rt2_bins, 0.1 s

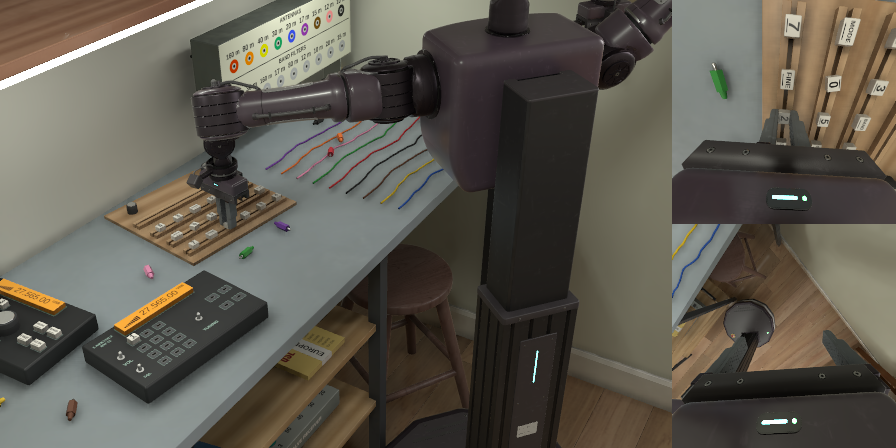R 326 -394 329, 0 0 -100, 0 -100 0, 110. L 379 491 35, 0 0 -100, 85 52 0, 15. Base. Camera -1244 736 1038, 81 -25 -53, -31 -95 -3

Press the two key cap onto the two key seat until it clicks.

0 128 128 128 128 128 128 0 128 128 128 128 128 128 255 128 128 128
